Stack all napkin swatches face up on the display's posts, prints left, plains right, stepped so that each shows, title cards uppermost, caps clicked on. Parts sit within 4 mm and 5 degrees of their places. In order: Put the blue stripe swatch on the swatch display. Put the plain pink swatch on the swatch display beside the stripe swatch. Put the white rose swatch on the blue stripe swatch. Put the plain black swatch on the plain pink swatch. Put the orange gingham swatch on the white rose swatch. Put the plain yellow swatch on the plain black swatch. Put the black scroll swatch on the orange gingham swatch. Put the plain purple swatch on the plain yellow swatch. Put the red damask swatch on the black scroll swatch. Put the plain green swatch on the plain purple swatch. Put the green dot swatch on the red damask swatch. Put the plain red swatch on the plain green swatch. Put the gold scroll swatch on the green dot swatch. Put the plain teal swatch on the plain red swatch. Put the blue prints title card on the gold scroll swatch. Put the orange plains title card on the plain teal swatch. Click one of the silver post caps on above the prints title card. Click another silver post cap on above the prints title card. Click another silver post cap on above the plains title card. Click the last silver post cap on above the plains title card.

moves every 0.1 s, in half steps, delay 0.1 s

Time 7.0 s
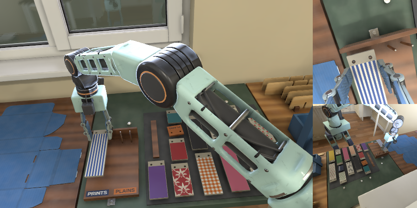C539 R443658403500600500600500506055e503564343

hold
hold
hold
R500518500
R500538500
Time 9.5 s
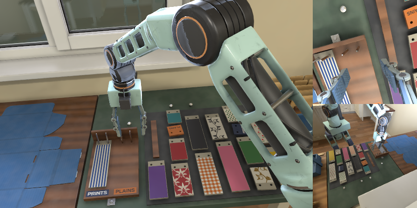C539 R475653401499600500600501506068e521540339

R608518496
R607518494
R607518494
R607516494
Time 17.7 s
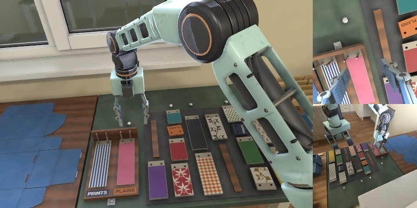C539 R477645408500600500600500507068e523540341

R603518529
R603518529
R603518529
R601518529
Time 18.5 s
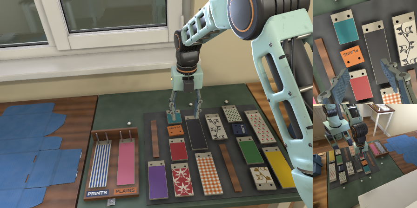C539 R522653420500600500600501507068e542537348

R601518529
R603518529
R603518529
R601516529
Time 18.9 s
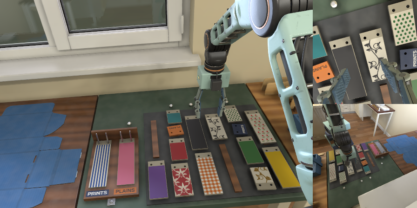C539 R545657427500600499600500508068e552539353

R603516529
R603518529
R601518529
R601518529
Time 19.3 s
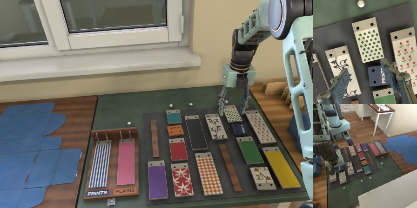C539 R567661433500600499600501508068e562544359

R596518525502502499500
R571520520
R546520513
R521512508
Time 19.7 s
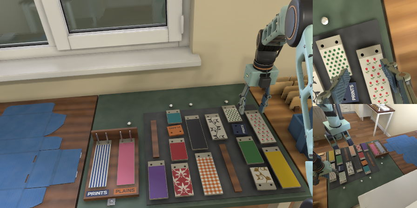C539 R587665438499600499600501507068e572551364

R507504502
hold
hold
R499516498
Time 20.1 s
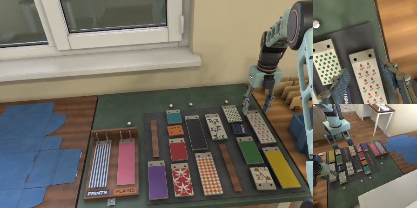C539 R590667439500600500600500507068e574552365

R501530496
R499528498
R499514498
R500506500
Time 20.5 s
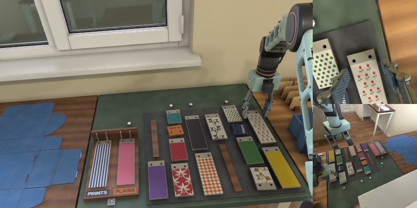C539 R590671438500600500600500507068e574554366

hold
R500500500
R500500500500500500478
hold
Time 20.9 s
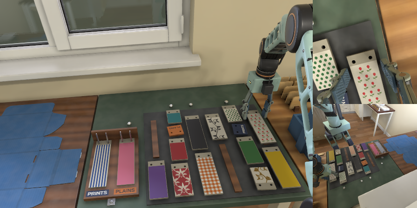C539 R590672438500600500600500507068e574555366

R500500500
hold
hold
hold
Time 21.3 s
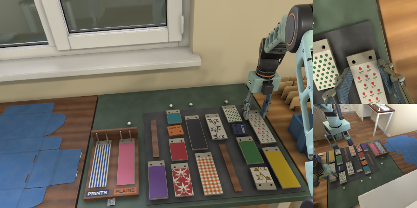C539 R590672438500600500600500507055e574555366

R500496500
R499474498
R493450498
R466442492
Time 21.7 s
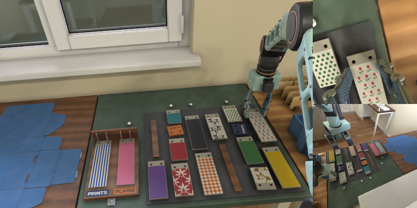C539 R590668438500600500600500507055e574553365

R436450484
R412468479
R402486476
R400496475
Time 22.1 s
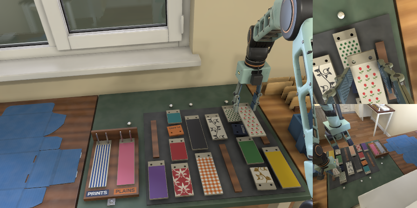C539 R574659435500600501600500507055e567545360

R400496475
R399494477
R396494476
R397494473
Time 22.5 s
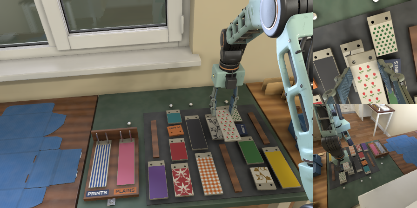C539 R552658429500600500600500507055e556541356

R400494475
R400496475498498501500
R398496475
R398494475
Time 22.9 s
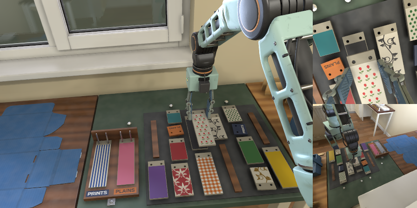C539 R530657424500600500600500507055e546539352

R398494475
R398494475
R398496475
R399496473
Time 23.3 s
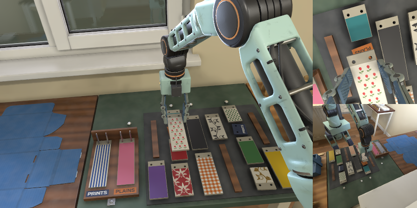C539 R507656419500600500600500507055e536540349

R400494475
R398494475
R398496475
R401496477
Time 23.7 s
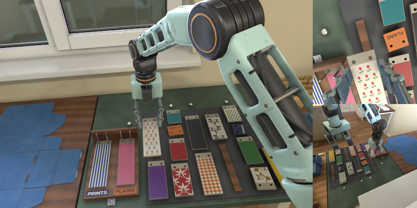C539 R485655413500600500600500507055e525543346

R401494477
R400494475
R398496475
R402498476
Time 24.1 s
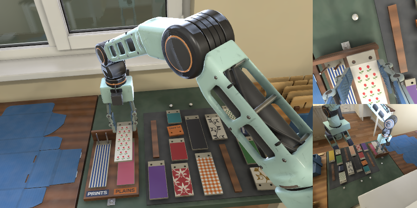C539 R462654408500600500600500508055e515550344

R409504478
R432514483
R460520492
R482514497
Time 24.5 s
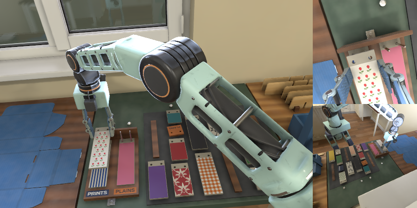C539 R445655403501600500600499508055e505561343

hold
hold
hold
hold
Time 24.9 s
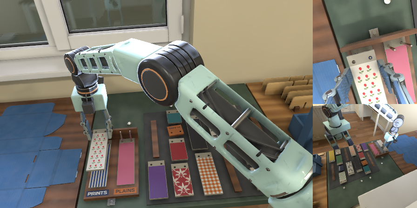C539 R444657403500600500600500508055e504563343

R500502500
R499504503
R499506503
R500510500
R502510499
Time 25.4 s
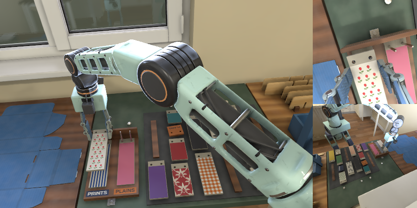C539 R443658404500600500600500508055e504563344

R500506500
R500502500
hold
hold
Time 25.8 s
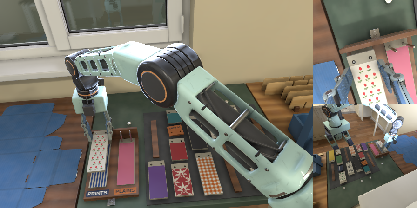C539 R443659403500600500600500508055e503564344

R500516500
R500532500
R500544500
R500544500
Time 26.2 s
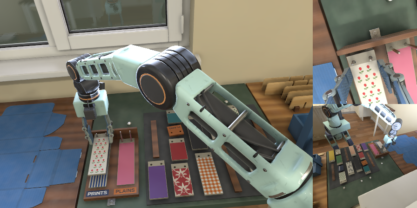C539 R443664403500600500600500508055e503566344

R500534500
R498518501500500500513
R500506500
hold
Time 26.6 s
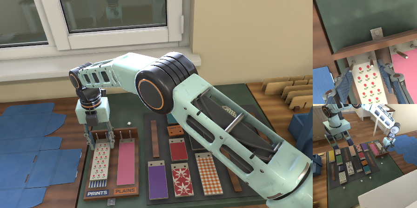C539 R443670403500600500600500508055e502569345

hold
hold
hold
R500496500
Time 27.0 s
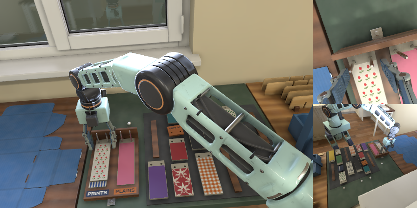C539 R443670403500600500600500508068e502569345

R500476500
R500450500
R502422499
R507410502500500500496
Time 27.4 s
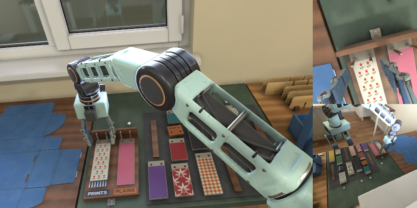C539 R443662403500600500600500508068e503566345

R533430511
R565464520
R586490528
R594506532
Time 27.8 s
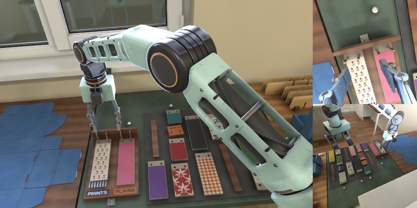C539 R453650406500600500600500508064e508556343

R598516532
R599516530
R597514530
R598514532
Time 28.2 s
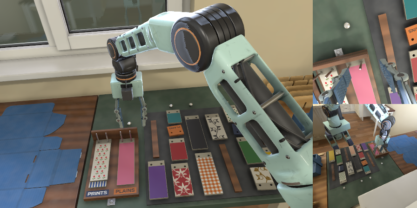C539 R475653413500600500600500508064e519548346

R596516533
R600516532
R600514532
R600514532
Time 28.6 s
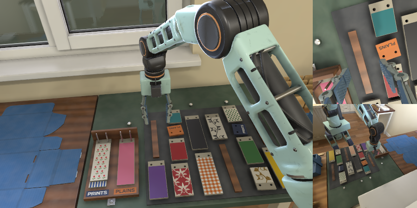C539 R497656420500600500600500508064e529545349

R598516532
R596516531
R593522530
R584530526502502499500
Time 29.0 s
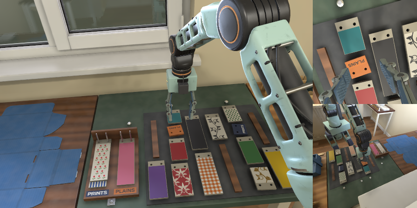C539 R518659427500600499600500508064e538544354

R558536518
R528534510
R509522503
hold
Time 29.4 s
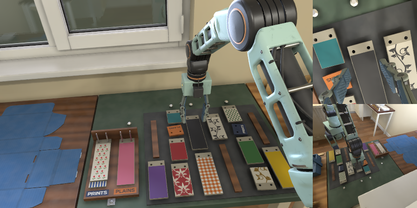C539 R529667430500600500600500507064e544547358

R500498500
hold
R500500500500500500504
R500506500
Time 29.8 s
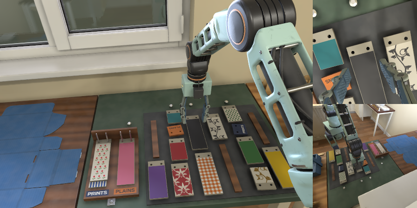C539 R529667430500600500600500507064e544547359

R501514497
R501520497
R500520500
R500516500
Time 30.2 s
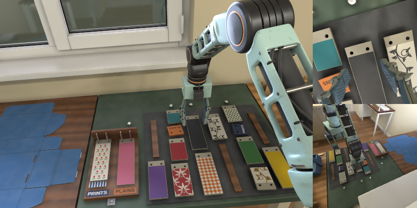C539 R529670430500600500600500507068e543549359

R500510500
hold
R500502500
R500500500500500500478
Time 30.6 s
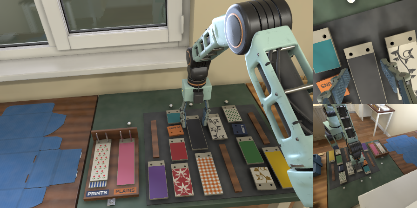C539 R529672430500600500600500507068e543550360

hold
R500500500
hold
hold
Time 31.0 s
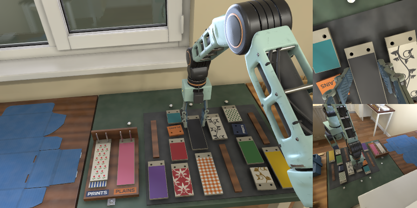C539 R529672430500600500600500507055e543550360

hold
R500496500
R497476499
R490452495
R470436484
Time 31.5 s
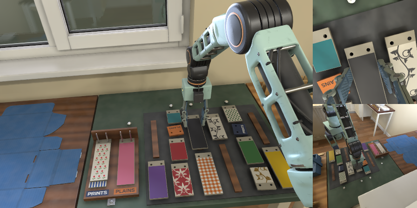C539 R529670430500600500600500507055e543549359

R446432475
R424450465499498498500
R412474458
R405490456
